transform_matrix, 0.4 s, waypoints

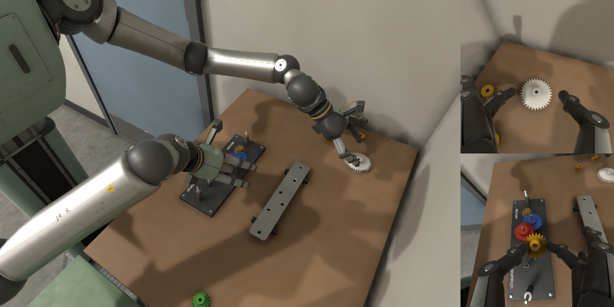R 478 238 949, 1 65 -76, 100 -1 0, 28, tips 0 -24 145, 23 78 145, 0 21 146, -23 78 145. L 746 499 904, 71 16 -69, 22 -98 0, 70, tips 0 45 145, 23 -101 131, 0 -43 146, -23 -103 129. Base. Camera 783 -139 1527, -39 53 -75, 83 55 -5
right matrix: 0.006 1.000 0.005 0.478 0.763 -0.008 0.646 0.238 0.646 0.000 -0.763 0.949; gripper: 0.028; thumb: 0.000 -0.024 0.145; index: 0.023 0.078 0.145; middle: 0.000 0.021 0.146; ring: -0.023 0.078 0.145
left matrix: 0.670 0.218 0.710 0.746 0.151 -0.976 0.157 0.499 0.727 0.002 -0.687 0.904; gripper: 0.070; thumb: 0.000 0.045 0.145; index: 0.023 -0.101 0.131; middle: 0.000 -0.043 0.146; ring: -0.023 -0.103 0.129
base: 0.000 0.000 0.000

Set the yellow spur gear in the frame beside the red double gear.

right matrix: -0.035 0.999 -0.024 0.468 0.767 0.042 0.640 0.255 0.641 0.004 -0.768 0.941; gripper: 0.014; thumb: 0.000 -0.019 0.143; middle: 0.000 0.013 0.144
left matrix: 0.670 0.218 0.710 0.746 0.151 -0.976 0.157 0.499 0.727 0.002 -0.687 0.905; gripper: 0.071; index: 0.023 -0.103 0.129
